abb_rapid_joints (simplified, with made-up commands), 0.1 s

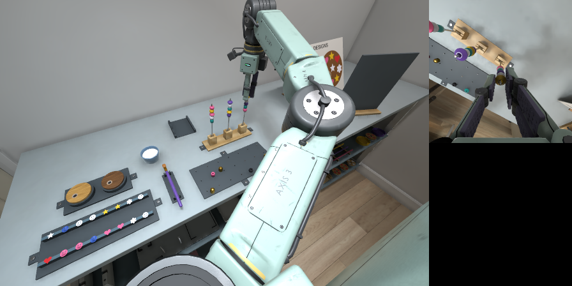R joints 71 109 -84 55 -77 105 -48, 696 -421 191, 0 0 -100, 58 -82 0, 17. Torso joints 618. Base. Head -28 45. Camera 228 -38 524, 63 -33 -71, -46 -89 0
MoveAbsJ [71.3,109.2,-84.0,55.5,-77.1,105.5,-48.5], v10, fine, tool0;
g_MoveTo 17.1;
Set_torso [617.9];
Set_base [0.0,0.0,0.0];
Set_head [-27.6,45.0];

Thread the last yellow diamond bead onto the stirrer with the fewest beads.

g_MoveTo 27.2;
Set_base [-0.1,-0.2,0.0];
